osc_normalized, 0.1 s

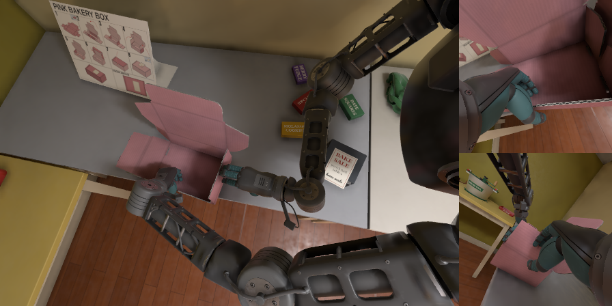R 420 220 905, 56 -2 -83, 83 -4 56, 42, tips 16 27 124, 20 79 127, 4 89 125, -12 93 122. L 625 271 803, -9 19 -98, -34 92 21, 49, tips 15 -14 124, 21 -76 125, 4 -79 124, -12 -74 122. Base. Camera 349 318 1545, 17 -28 -95, -95 -29 -9

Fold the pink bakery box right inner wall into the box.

[0.067, -0.001, -0.008, -0.007, -0.027, -0.006, -0.56, 0.000, 0.000, 0.000, 0.000, 0.000, 0.000, 0.000, 0.000, 0.000, 0.000, 0.000, 0.000, 0.000, 0.000, 0.000, 0.000, 0.000, 0.000, -0.03, 0.000, 0.000, 0.000, 0.000, 0.000, 0.000, 0.000, 0.000, 0.000, 0.000, 0.000, 0.000, 0.000, 0.000, 0.000]
